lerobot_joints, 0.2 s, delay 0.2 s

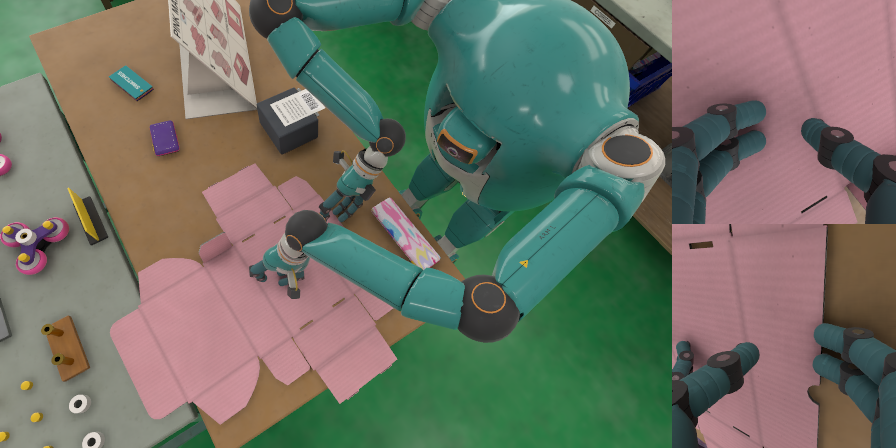R joints 111 42 -105 133 -135 78 124, 407 -50 832, 52 5 -85, -85 -5 -52, 37, tips 0 -26 146, 12 28 147, -12 28 147. L joints 101 36 -85 82 -106 64 49, 591 5 825, 30 -12 -95, 87 -38 32, 24, tips 0 21 145, 12 -20 147, -12 -20 147. Torso joints 432. Base. Camera 653 271 1678, -26 -32 -91, -84 54 5
{"right_j1.pos": 111.4, "right_j2.pos": 42.0, "right_j3.pos": -105.2, "right_j4.pos": 133.3, "right_j5.pos": -135.3, "right_j6.pos": 78.2, "right_j7.pos": 123.8, "right_grip.pos": 29, "right_thumb_x.pos": 0.0, "right_thumb_y.pos": -25.8, "right_thumb_z.pos": 145.5, "right_index_x.pos": 11.5, "right_index_y.pos": 28.3, "right_index_z.pos": 147.2, "right_middle_x.pos": -11.5, "right_middle_y.pos": 27.7, "right_middle_z.pos": 146.9, "left_j1.pos": 101.2, "left_j2.pos": 36.1, "left_j3.pos": -84.6, "left_j4.pos": 81.7, "left_j5.pos": -106.0, "left_j6.pos": 64.0, "left_j7.pos": 49.0, "left_grip.pos": 19, "left_thumb_x.pos": 0.0, "left_thumb_y.pos": 20.7, "left_thumb_z.pos": 145.2, "left_index_x.pos": 11.5, "left_index_y.pos": -20.3, "left_index_z.pos": 146.7, "left_middle_x.pos": -11.5, "left_middle_y.pos": -20.0, "left_middle_z.pos": 146.7, "t1.pos": 432.0, "forward.pos": 0.0, "left.pos": 0.0, "turn_left.pos": 0.0}

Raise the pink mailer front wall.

{"right_j1.pos": 111.8, "right_j2.pos": 42.5, "right_j3.pos": -104.8, "right_j4.pos": 132.5, "right_j5.pos": -135.6, "right_j6.pos": 78.0, "right_j7.pos": 123.2, "right_grip.pos": 16, "right_thumb_x.pos": 0.0, "right_thumb_y.pos": -26.3, "right_thumb_z.pos": 145.2, "right_index_x.pos": 11.5, "right_index_y.pos": 12.3, "right_index_z.pos": 143.3, "right_middle_x.pos": -11.5, "right_middle_y.pos": 12.1, "right_middle_z.pos": 143.6, "left_j1.pos": 100.0, "left_j2.pos": 35.3, "left_j3.pos": -85.6, "left_j4.pos": 80.9, "left_j5.pos": -106.7, "left_j6.pos": 63.1, "left_j7.pos": 49.2, "left_grip.pos": 36, "left_thumb_x.pos": 0.0, "left_thumb_y.pos": 20.9, "left_thumb_z.pos": 145.3, "left_index_x.pos": 11.5, "left_index_y.pos": -36.5, "left_index_z.pos": 149.8, "left_middle_x.pos": -11.5, "left_middle_y.pos": -46.3, "left_middle_z.pos": 150.7, "t1.pos": 431.0, "forward.pos": 0.0, "left.pos": 0.0, "turn_left.pos": 0.0}
